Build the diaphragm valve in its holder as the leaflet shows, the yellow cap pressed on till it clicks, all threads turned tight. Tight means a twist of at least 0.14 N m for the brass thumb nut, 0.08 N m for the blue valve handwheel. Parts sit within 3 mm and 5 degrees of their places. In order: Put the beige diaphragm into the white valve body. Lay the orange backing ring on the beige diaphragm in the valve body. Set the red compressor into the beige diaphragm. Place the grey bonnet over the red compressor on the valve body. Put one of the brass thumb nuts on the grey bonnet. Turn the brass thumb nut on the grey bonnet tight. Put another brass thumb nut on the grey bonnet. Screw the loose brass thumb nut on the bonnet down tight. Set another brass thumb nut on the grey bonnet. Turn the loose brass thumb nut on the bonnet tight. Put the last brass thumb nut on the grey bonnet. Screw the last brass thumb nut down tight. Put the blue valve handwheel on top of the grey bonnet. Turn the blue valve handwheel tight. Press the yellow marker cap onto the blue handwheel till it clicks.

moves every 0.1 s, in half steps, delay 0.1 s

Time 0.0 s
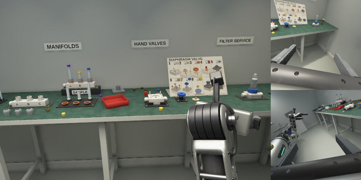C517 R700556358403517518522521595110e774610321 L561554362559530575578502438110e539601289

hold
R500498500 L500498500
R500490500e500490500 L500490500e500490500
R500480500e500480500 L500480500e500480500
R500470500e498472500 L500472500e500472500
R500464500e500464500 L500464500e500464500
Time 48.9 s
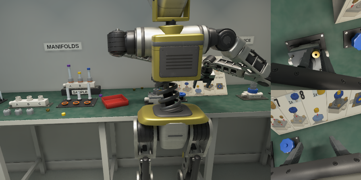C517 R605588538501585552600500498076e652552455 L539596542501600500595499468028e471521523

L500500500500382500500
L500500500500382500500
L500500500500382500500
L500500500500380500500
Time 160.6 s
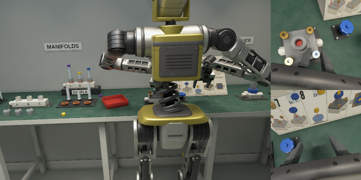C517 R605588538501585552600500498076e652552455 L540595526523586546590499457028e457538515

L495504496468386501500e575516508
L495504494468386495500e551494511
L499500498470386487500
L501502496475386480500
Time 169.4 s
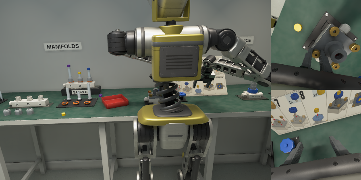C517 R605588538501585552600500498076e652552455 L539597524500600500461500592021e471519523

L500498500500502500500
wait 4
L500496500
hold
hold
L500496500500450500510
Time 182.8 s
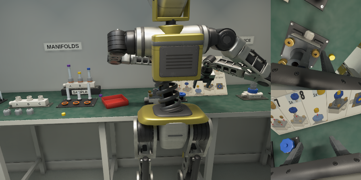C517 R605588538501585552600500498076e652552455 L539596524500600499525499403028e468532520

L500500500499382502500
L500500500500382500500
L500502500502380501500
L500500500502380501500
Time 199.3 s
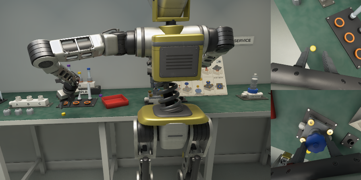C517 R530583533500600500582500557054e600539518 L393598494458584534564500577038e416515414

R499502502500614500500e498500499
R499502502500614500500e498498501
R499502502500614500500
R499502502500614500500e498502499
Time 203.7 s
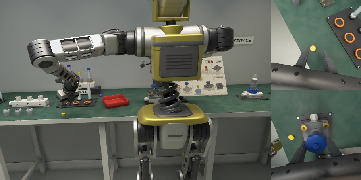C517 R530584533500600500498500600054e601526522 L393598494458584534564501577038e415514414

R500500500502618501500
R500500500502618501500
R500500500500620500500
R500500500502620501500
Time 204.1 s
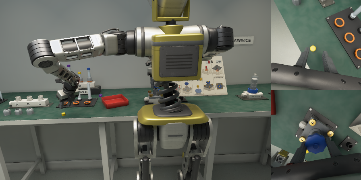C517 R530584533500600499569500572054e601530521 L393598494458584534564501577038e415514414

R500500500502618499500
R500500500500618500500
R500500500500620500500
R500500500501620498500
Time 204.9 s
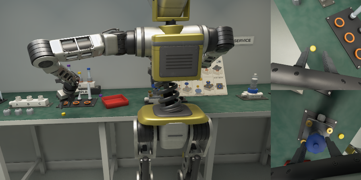C517 R530584533500600500546500411054e600540518 L393598494458584534564501577038e415514414

hold
R500500500500504500500
hold
hold
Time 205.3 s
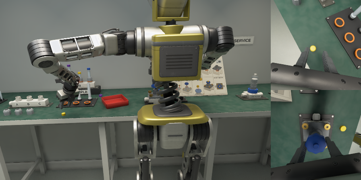C517 R530584533500600500527500404054e599542517 L393598494458584534564501577038e415514414

R500500500500450500510
R500500500500400500500
R500500500500382500500
R498500499500380500500
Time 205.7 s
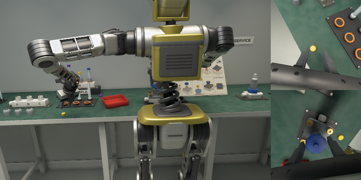C517 R530585533500600500568500427064e600540518 L393598494458584534564501577038e415514414

R500500500500380500500
R500500500500382500500
R500500500500382500500
R500500500500380500500
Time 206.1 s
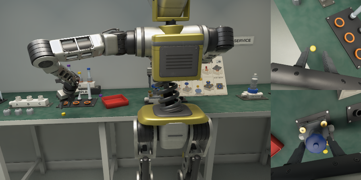C517 R530585533500600500600500507064e601534520 L393598494458584534564501577038e415514414

R500500500500380500500
R500500500501382498500
R500500500500382500500
R500500500500380500500
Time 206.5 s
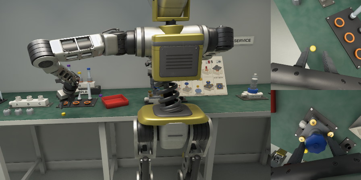C517 R530585533500600500557499582064e601529522 L393598494458584534564501577038e415514414

R502500501500380500500
R500498500500382500500
R500500500498382499500e499492502
R500500500500380500500
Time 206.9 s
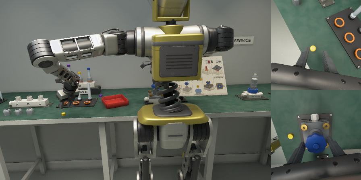C517 R530585533500600500471500596064e602525523 L393598494458584534564501577038e415514414

R500500500500380500500
R500500500500382500500
R500500500500382500500
R500500500500380500500
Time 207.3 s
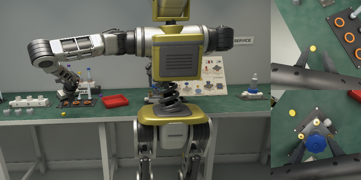C517 R530585533500600500407500537064e601523523 L393598494458584534564501577038e415514414

R500500500501380498500
R500498500501398498483
R500500500500480500500
R500500500499568502500
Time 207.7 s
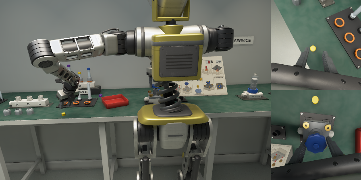C517 R530584533500600500407501463055e601520524 L393598494458584534564501577038e415514414

R500502500499612502500
R500502500499620502500
R500502500499620502492
R500500500499620502500
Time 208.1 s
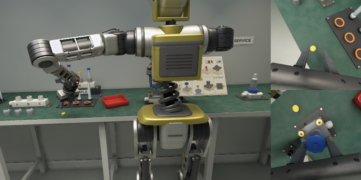C517 R530584533501600500405501531054e601522523 L393598494458584534564501577038e415514414

R500500500502620501500
R500500500502618501500
R500500500502618501500
R500500500502620501500
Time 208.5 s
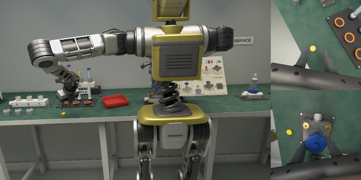C517 R530585533501600499476501597054e601525523 L393598494458584534564501577038e415514414

R500500500502620501500
R500500500502618501500
R500500500502618501500
R500500500502620499500
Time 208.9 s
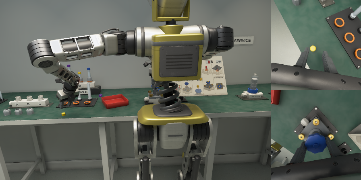C517 R530585533500600499551501586054e601529522 L393598494458584534564501577038e415514414

R500500500502620499500
R500500500502618499500
R500500500501618498500e492528491
R500500500501620498500
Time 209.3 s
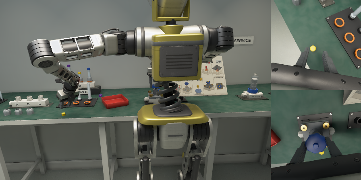C517 R530585533499600499600501502054e601533520 L393598494458584534564501577038e415514414

R500500500501620498500
R500500500501618498500
R500500500501618498500
R500500500501612498500
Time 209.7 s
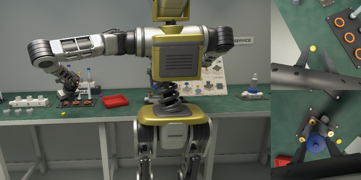C517 R530585533499600500564500423054e600539518 L393598494458584534564501577038e415514414

R500500500499570498500
R500500500498524499500
hold
hold
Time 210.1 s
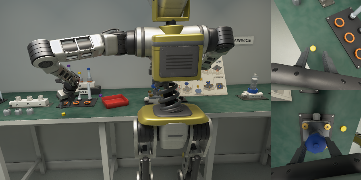C517 R530585533500600500527500404054e599543516 L393598494458584534564501577038e415514414

R500500500499450498510
R500500500499400498500
R500500500498382499500
R500500500500382500500
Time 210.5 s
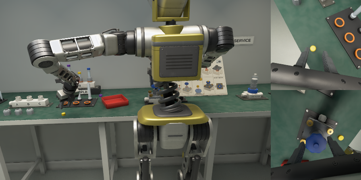C517 R530585533501600500568500427064e600540518 L393598494458584534564501577038e415514414

R500500500500382500500
R500500500500380500500
R500500500498380499500
R500500500498382499500
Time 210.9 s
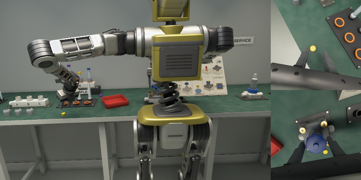C517 R530585533500600500600500508064e601534520 L393598494458584534564501577038e415514414

R500500500500382500500
R500500500500380500500
R500500500500380500500
R500500500500382500500
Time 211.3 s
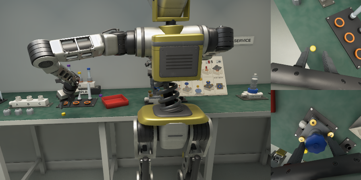C517 R530585533501600500556500583064e601530522 L393598494458584534564501577038e415514414

R501500498498382499500
R500498500498380499500
R500500500500380500500
R500500500500382500500
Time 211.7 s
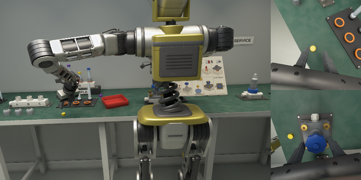C517 R530585533501600500471500596064e601526523 L393598494458584534564501577038e415514414

R500500500500382500500
R500500500500380500500
R500500500498380499500
R500500500498382499500
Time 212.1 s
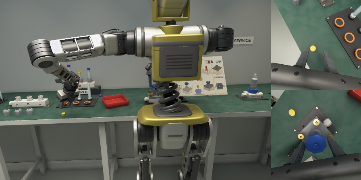C517 R530585533500600500407500537064e601522523 L393598494458584534564501577038e415514414

R500500500500382500500
R500500500500380500500
R500500500500380500500
R500500500500396500488
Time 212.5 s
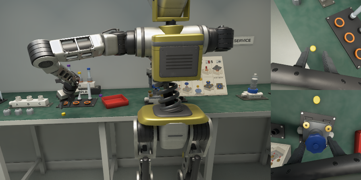C517 R530585533500600500413500450064e601519524 L393598494458584534564501577038e415514414

R500500500500476500500
R500500500500564500500
R500500500500604500500
R500500500500610500500
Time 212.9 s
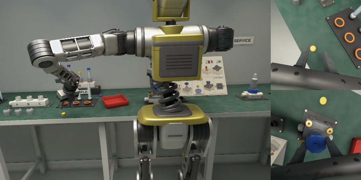C517 R530585533500600500418500443055e601519524 L393598494458584534564501577038e415514414

R500500500500610500500
R500500500500610500500
R500500500500610500500
R500500500500612500500
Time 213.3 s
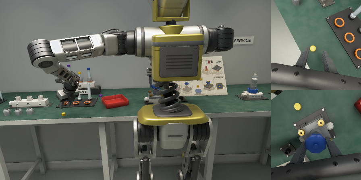C517 R530585533500600500405500532054e601521523 L393598494458584534564501577038e415514414

R500500500500612500500
R500500500500610500500e501518496
R500500500500610500500
R500500500500610500500
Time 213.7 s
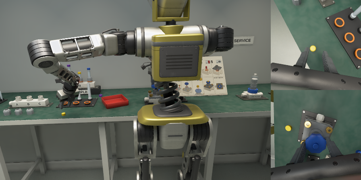C517 R530585533500600500460500592054e601524523 L393598494458584534564501577038e415514414

R500500500502610501500
R500500500502612501500
R500500500500612500500
R500500500500610500500
